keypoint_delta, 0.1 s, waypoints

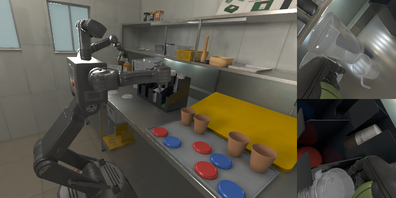R 123 373 1232, 17 98 -3, 20 0 98, 51, tips 15 2 125, 15 92 126, 6 44 66, -10 42 59, -22 41 54. L -231 216 1590, -7 99 15, -88 1 -48, 69, tips 15 12 123, 15 -101 125, 6 -43 74, -9 -41 66, -21 -39 59. Base. Camera 512, 2 36 93, 100 -6 0

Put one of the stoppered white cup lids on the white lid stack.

R500528499502500515496500486t499506500i500494500m500500500r500500500l501499501 L500500500496500497504500502t500500500i500496498m500500500r500501499l501500499 B500499500
